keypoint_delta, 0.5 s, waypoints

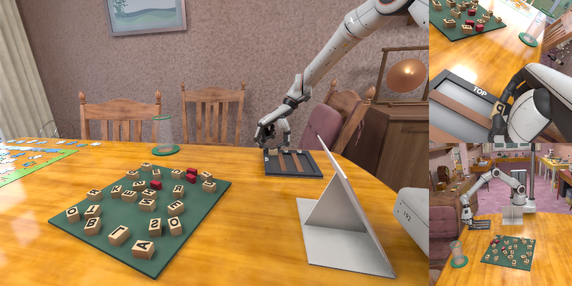R 233 345 823, 4 98 -19, -98 8 16, 16, tips 24 39 155, 24 90 157, 9 64 89, -14 61 80, -31 59 73. Base. Camera 376, -1 35 94, 100 4 0

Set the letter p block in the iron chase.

R510508500469503507498498502t501514495i501489495m500499500r500500500l501500501 B500500500
